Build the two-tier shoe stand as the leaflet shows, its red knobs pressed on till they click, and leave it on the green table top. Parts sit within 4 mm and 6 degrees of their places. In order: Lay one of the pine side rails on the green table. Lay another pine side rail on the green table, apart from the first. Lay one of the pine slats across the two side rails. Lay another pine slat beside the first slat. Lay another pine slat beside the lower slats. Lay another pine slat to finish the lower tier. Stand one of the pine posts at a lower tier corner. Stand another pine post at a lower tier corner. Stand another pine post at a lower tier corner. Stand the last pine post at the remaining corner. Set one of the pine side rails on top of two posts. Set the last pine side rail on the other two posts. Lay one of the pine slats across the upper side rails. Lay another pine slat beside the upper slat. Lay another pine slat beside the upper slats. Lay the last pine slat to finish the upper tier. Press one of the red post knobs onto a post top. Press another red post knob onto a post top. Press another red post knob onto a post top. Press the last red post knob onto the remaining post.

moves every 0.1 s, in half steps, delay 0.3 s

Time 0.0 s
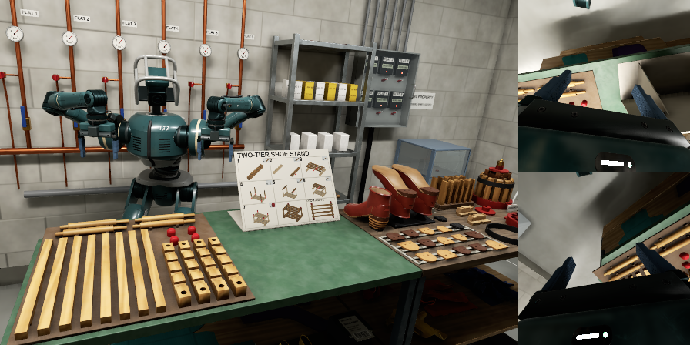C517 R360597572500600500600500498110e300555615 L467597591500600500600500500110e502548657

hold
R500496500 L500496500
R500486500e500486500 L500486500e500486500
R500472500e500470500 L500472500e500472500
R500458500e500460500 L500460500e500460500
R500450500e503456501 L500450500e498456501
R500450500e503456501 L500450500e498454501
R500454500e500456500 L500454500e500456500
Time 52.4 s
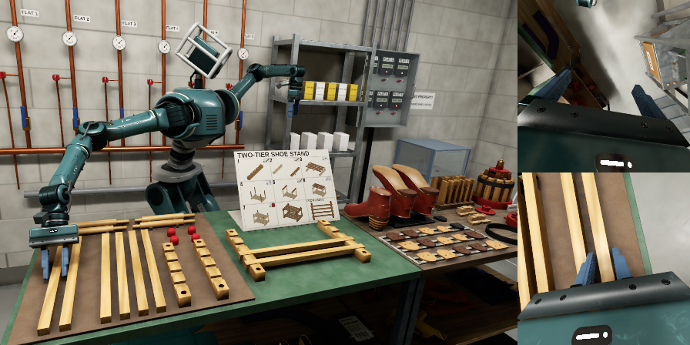C517 R380645451521582447407500462028e366571549 L552562703500600500532500595110e501513757

hold
R498468501
R505438503
R532424515500492500500e480454515
R564434527500482500500e481460519
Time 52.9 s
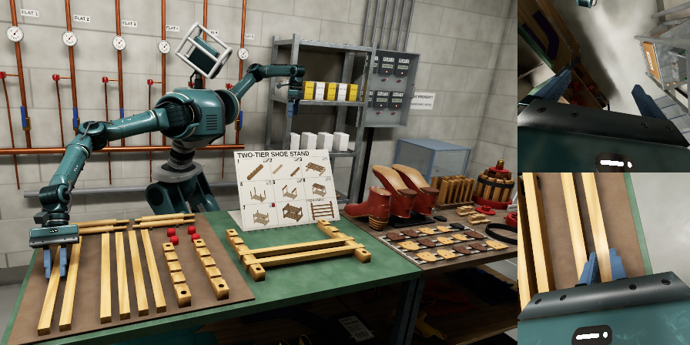C517 R380645451521582447407500462021e366571549 L552562703500600500532500595110e501513757

R590454537500474500500e485468518
R605476543500472500500e491476511
R612488547500470500500
R612488547500470500500
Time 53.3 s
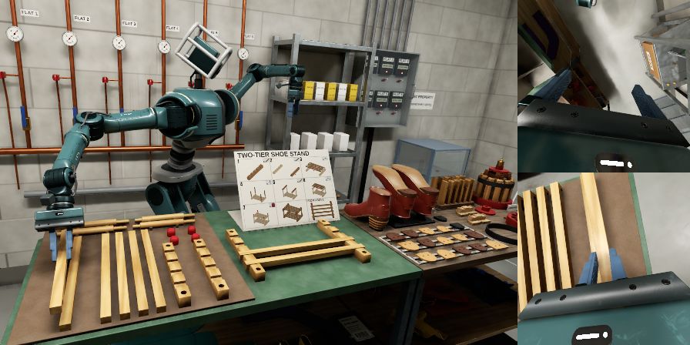C517 R384633453523582448409500459021e362562552 L552562703500600500532500595110e501513757

R611490548499468498500
R611494548501468497500
R611496548502470499500e515500480
R611498548500470500500
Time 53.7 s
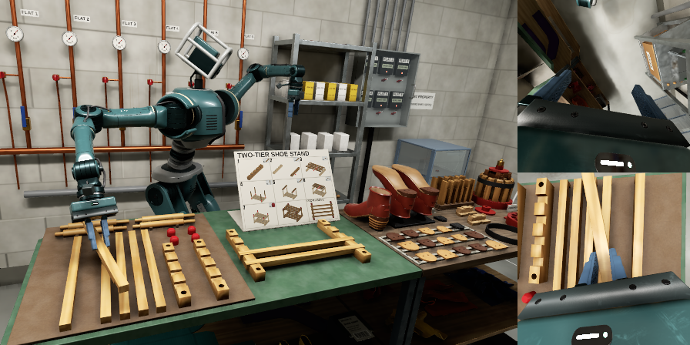C517 R408628463534582454420499439021e361557553 L552562703500600500532500595110e501513757

R611500548500470500500
R609502548500470500500
R609502548500470500500
R609502548499470498500e536508463
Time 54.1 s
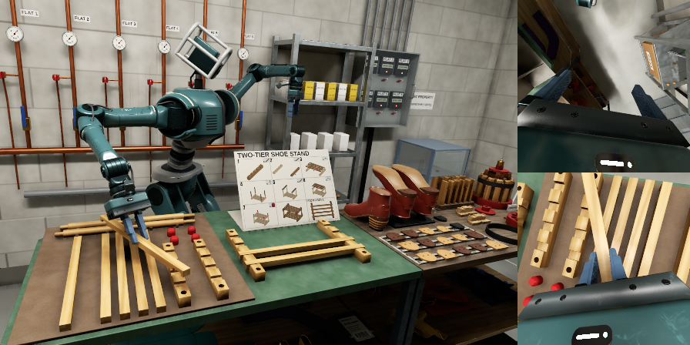C517 R432627473543582463436500423021e364556549 L552562703500600500532500595110e501513757

R609502548499470498500e544512460
R609502548500468500500
R609504550500468500500
R609504550500470500500
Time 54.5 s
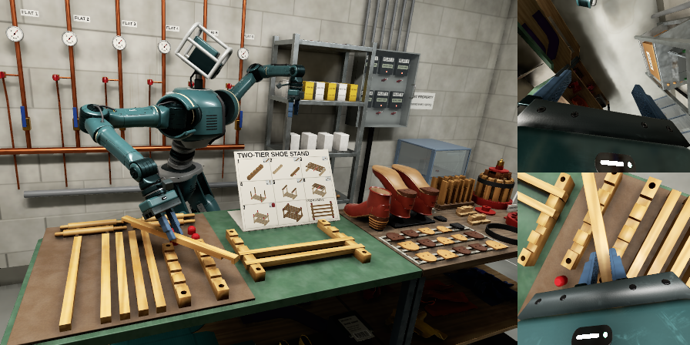C517 R454628483550582474454500411021e372556541 L552562703500600500532500595110e501513757

R607502549500470500500
R607502549502470499500
R607502549502470499500
R607504549500470500500
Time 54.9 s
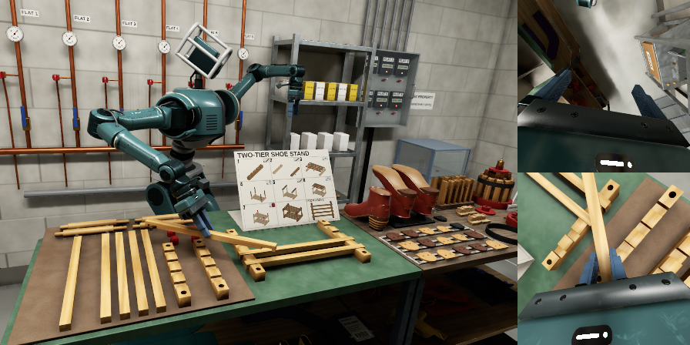C517 R477629493555582485475500403021e384557532 L552562703500600500532500595110e501513757

R606504547500470500500
R606502547499470498500
R607502549499470498500e599500482
R605502550500472500500e602500491
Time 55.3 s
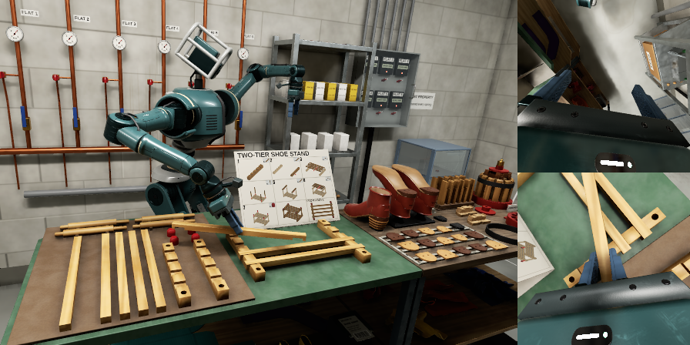C517 R500629503557582499497500400021e401559524 L552562703500600500532500595110e501513757

R604500548500472500500
R599506545500472500500
R584518537499476498500
R562530528499482498500
